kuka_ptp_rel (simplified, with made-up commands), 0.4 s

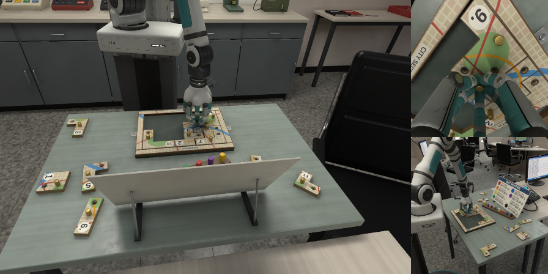R joints -46 37 122 -3 21 46, 356 305 36, 1 -2 -100, 100 6 1, 12, tips 0 -13 146, 13 -4 147, 8 12 147, -8 12 147, -13 -4 148. Torso joints 725. Base. Camera 1134 364 568, -79 -2 -62, -6 100 4

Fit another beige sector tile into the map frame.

PTP_REL {A1 0.04, A2 -2.36, A3 0.76, A4 0.20, A5 1.59, A6 -0.26}
GRIP(30.5)
SET_thumb({thumb_x 0.0, thumb_y -9.7, thumb_z 0.3})
SET_index({index_x 8.9, index_y -3.2, index_z 0.2})
SET_middle({middle_x 5.7, middle_y 6.7, middle_z 0.0})
SET_ring({ring_x -6.3, ring_y 8.2, ring_z 0.5})
SET_little({little_x -11.2, little_y -4.4, little_z -0.6})
